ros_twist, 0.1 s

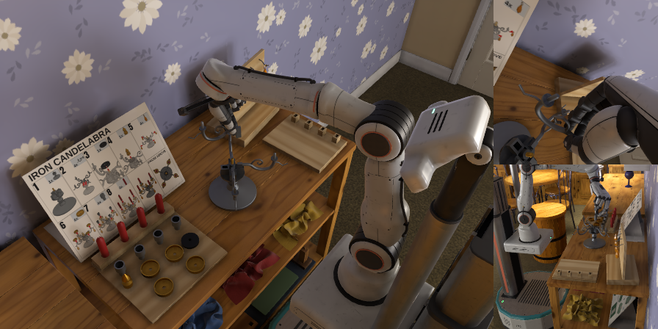R 592 -34 246, -24 -21 -95, 83 -56 -8, 4, tips 21 53 176, 34 78 178, 8 78 177, -14 60 80, -31 59 72. Base. Camera -103 727 1154, 44 -53 -72, -76 -65 1

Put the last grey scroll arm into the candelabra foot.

twist: {linear: {x: -0.002, y: 0.171, z: -0.091}, angular: {x: -0.27, y: -0.38, z: -0.49}}
gripper: {position: 0.000}
thumb: {thumb_x: 0.000, thumb_y: 0.000, thumb_z: 0.000}
index: {index_x: 0.000, index_y: 0.000, index_z: 0.000}
middle: {middle_x: 0.000, middle_y: 0.000, middle_z: 0.000}
ring: {ring_x: 0.000, ring_y: 0.000, ring_z: 0.000}
little: {little_x: 0.000, little_y: 0.000, little_z: 0.000}
cmd_vel: {linear: {x: 0.000, y: 0.000}, angular: {z: 0.00}}
